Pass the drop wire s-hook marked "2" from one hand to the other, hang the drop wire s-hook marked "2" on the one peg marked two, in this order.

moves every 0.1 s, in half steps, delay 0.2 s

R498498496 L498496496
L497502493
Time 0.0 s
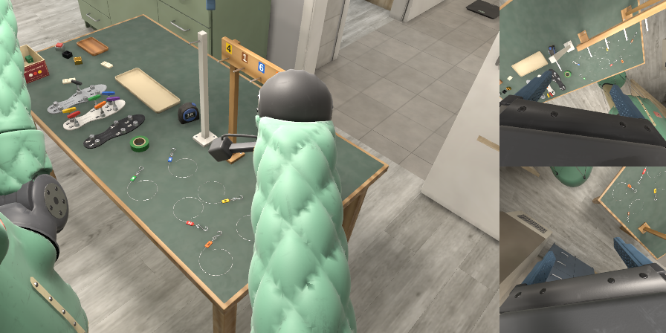C545 R517632349500600500488500599110e505600225 L482617506500600500512500401110e360590486

L495510485500500500492
L495524471503500499500
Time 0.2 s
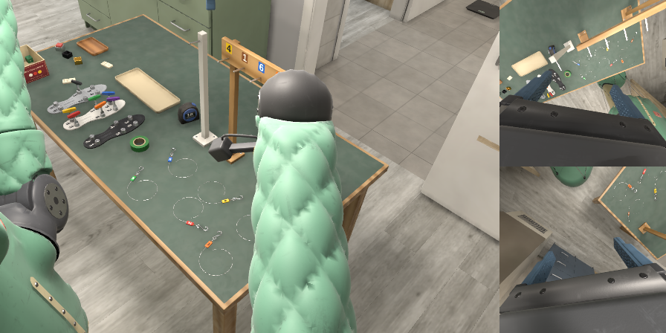C545 R517632349500600500488500599110e505600225 L482617506500600500512500401110e360590486

R497496498 L494540456503502499491
L493554444503504499500
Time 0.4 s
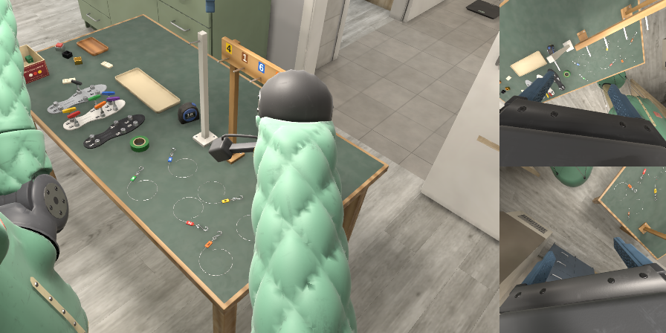C545 R517632349500600500488500599110e505600225 L482620504500600501512501401102e359591487

L493566436504502500492e496504502
L494570435504502500500e497502501
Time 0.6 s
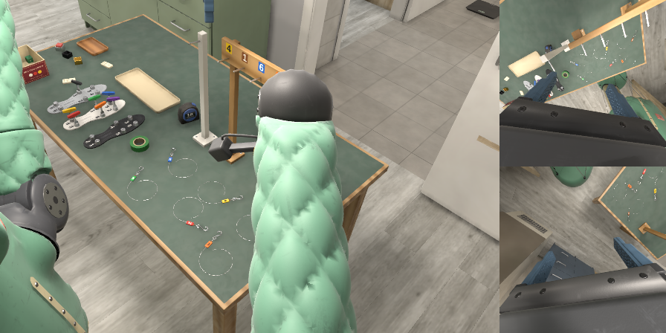C545 R517632349500600500488500599110e505600225 L482626498500600502511502401093e357592487

L494574430503504499491e505530529
L495574433503504499500e512548548
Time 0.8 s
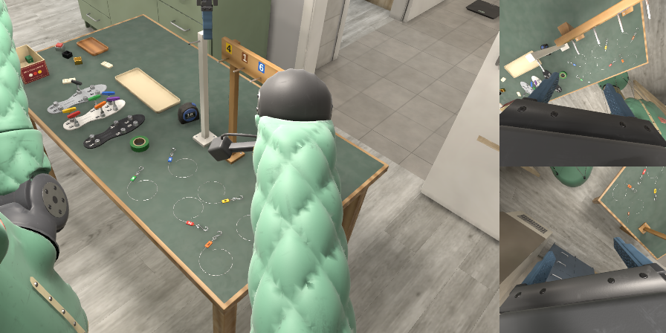C545 R517632349500600500488500599110e505600225 L481635491499600504510504401085e355592487

L493578436502506501491e515536536
L494578437500506500500e517516518
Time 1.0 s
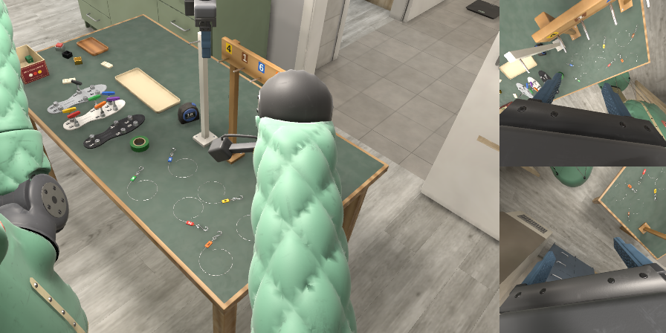C545 R517632349500600500488500599110e505600226 L481643483500600505508505400076e355598491

L494576435501506498490
L494578435503506499500
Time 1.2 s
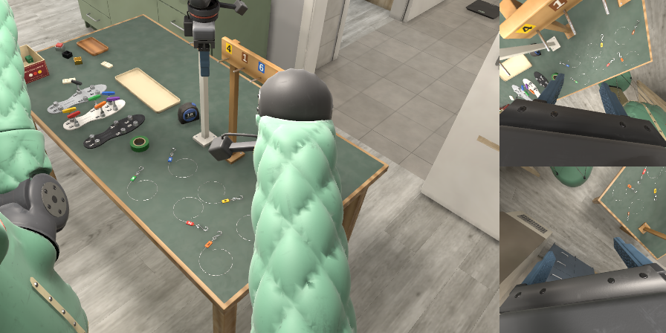C545 R517632350500600500488500599110e505600226 L481652477500600506506506400067e356600493

L494580437502506501490
L496582443500508500500e537506516
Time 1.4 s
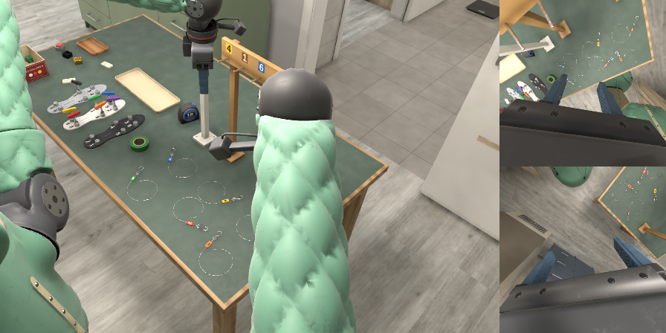C545 R517632349500600500488500599110e505600225 L481661470500600507504507400057e357600494

L495580447498508499490e539504513
L495584447500508500500e546506517
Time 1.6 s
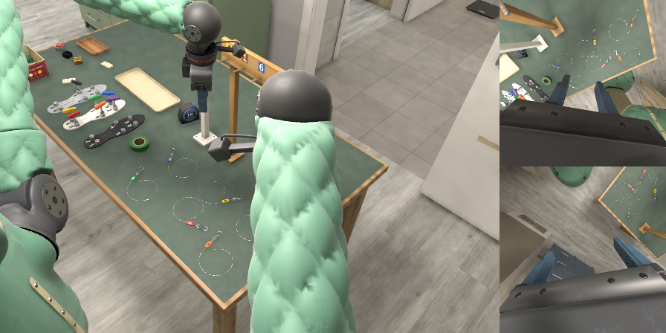C545 R517632349500600500488500599110e505600226 L480670464500600507501507400047e360601495

L497584448500508500495e554510520
R498498496 L497586448498510499500e561512519
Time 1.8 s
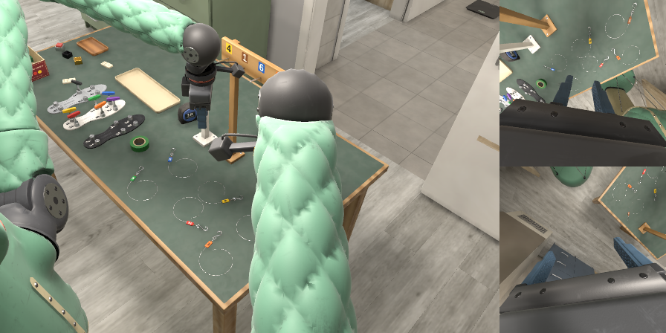C545 R517632349500600500488500599110e505600226 L480680459500600507498507400037e363601497

L498584451497510501500
L498588454497512501500
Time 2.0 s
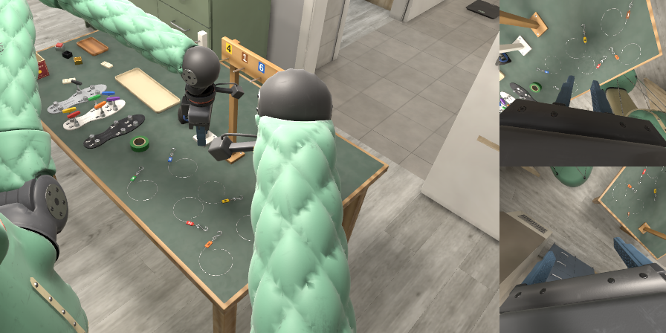C545 R517632349500600500488500599110e505600226 L480690453500600507494507400032e369602499

L498588458497512501500
L498592461497512501500
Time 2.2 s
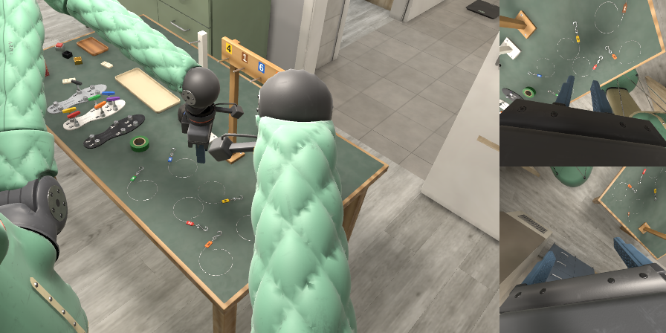C545 R517632349500600500488500599110e505600226 L481700448500600506490506401032e375603501

L499590464497514498500e579520517
L501592465496516500500
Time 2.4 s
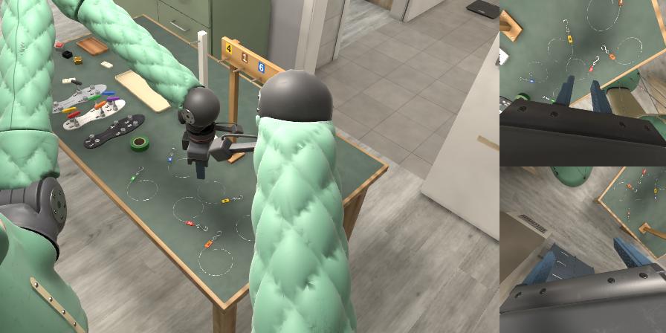C545 R517632349500600500488500599110e505600226 L481710444499600506485505401032e383605504

L500594467496516500500
L503588473496514500500
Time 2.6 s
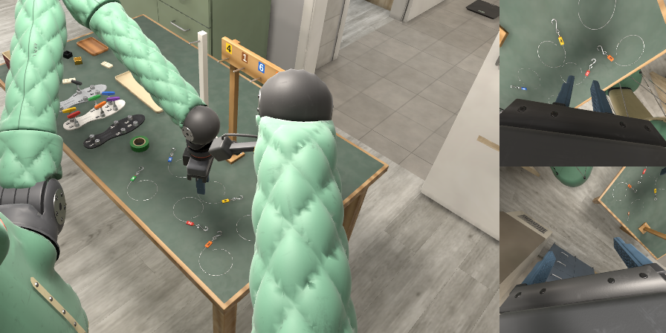C545 R517632349500600500488500599110e505600226 L481721440500600504480504402032e391608505

L503578481496514500500
L500556486496512500500
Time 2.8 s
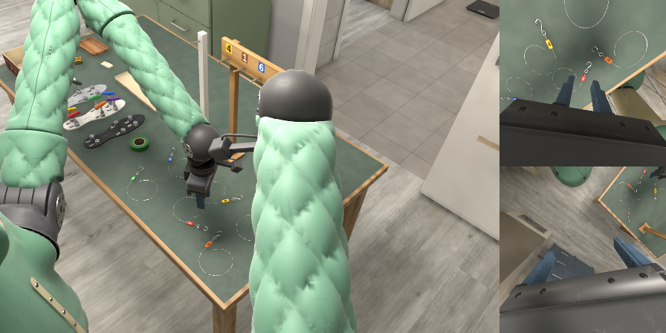C545 R517632349500600500488500599110e505600226 L482731438500600503474502403032e400611508

L497534489496506500500
L497516493498502499500
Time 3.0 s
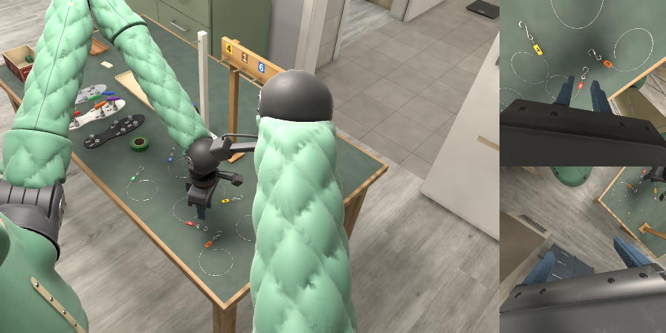C545 R517632349500600500488500599110e505600226 L482739436499600501469501405032e406615509

hold
hold
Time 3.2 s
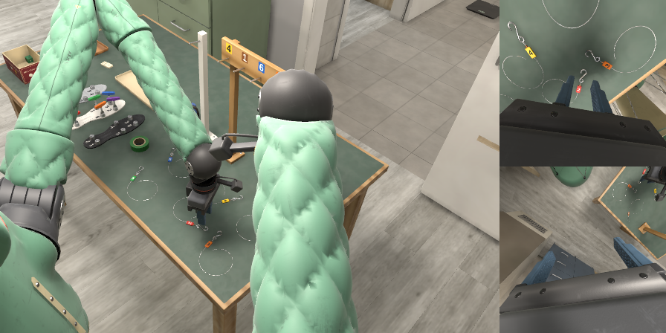C545 R517632349500600500488500599110e505600225 L482741436500600500469500405032e407616510

hold
L498498499
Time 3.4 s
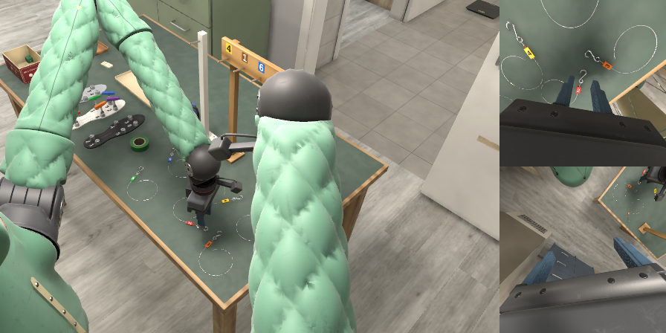C545 R517632349500600500488500599110e504600225 L482741435500600500469500405032e407616510

hold
L498500499500502500500
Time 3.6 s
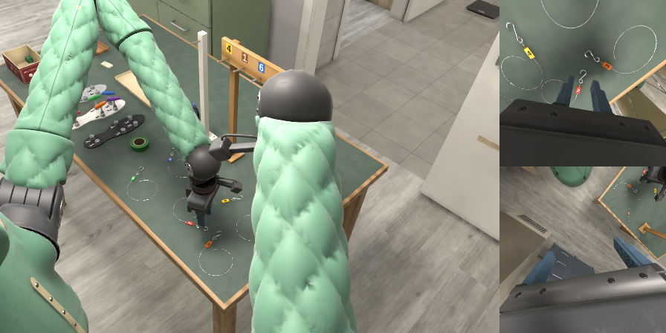C545 R517632349500600500488500599110e505600226 L482741435500600500469500405032e407616510

L498506499
L498516496500502500497
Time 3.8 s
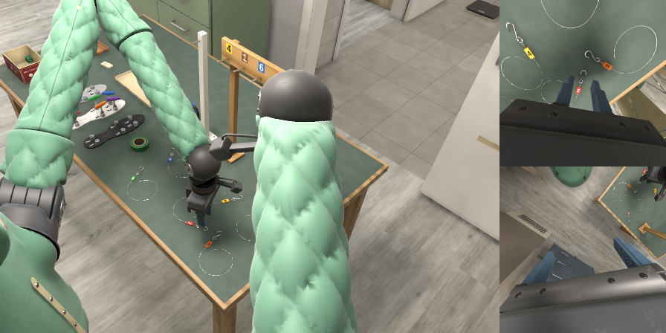C545 R517632349500600500488500599110e505600226 L482741436500600500468500405032e408616510

L498532496
L497542498501502498494
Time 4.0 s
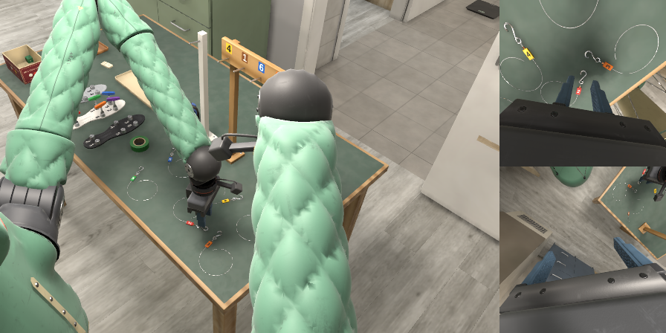C545 R517632349500600500488500599110e505600226 L482743435500600500467500405032e409617510

L498536499
L499526497500502500500
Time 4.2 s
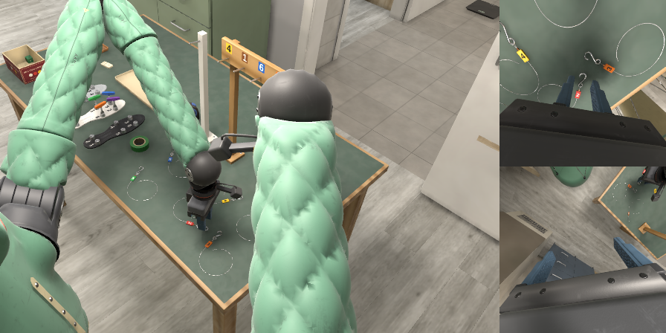C545 R517632349500600500488500599110e505600226 L482748435500600500467500406026e413619511

L498514499
L497506498
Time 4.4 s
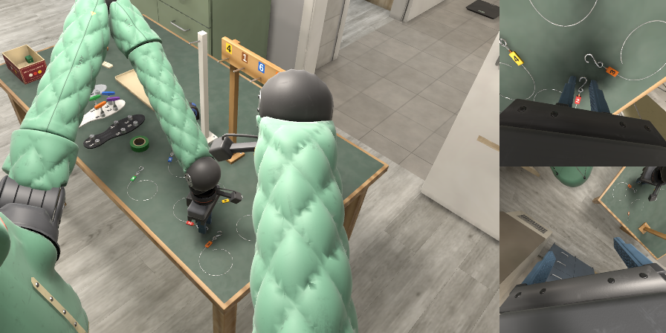C545 R517632349500600500488500599110e505600226 L482752435500600500466500406026e415621511

L497504498500500500474
hold
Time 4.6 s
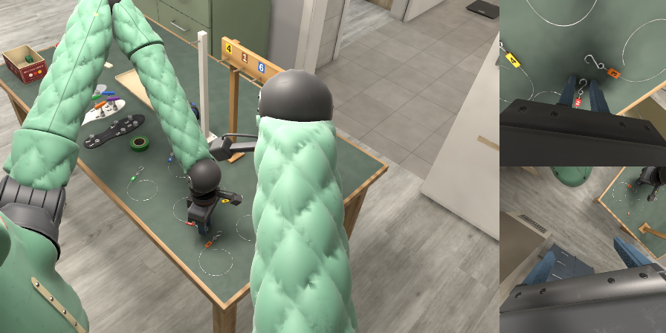C545 R517632349500600500488500599110e505600226 L482752435500600500466500406026e416621511

hold
hold
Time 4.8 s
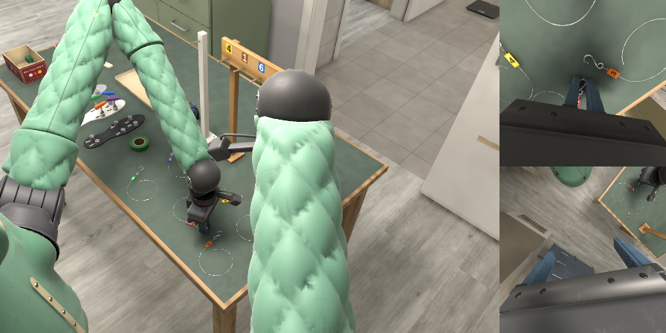C545 R517632349500600500488500599110e505600226 L482752435500600500466500406014e416621511

L498502499
hold
